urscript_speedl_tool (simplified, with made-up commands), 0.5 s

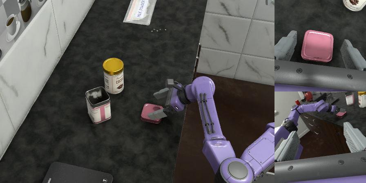R 560 744 1155, -70 17 -70, -66 22 72, 94. L 80 999 853, -74 64 18, 24 0 97, 94. Camera 1056, 1 73 68, 100 -1 0

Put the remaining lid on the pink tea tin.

right: speedl(in_tool([0.000, 0.000, 0.000, 0.00, 0.00, 0.00]), a=5)
right: rq_move(0)
left: speedl(in_tool([-0.040, 0.000, 0.051, 0.00, 0.00, 0.00]), a=5)
left: rq_move(0)
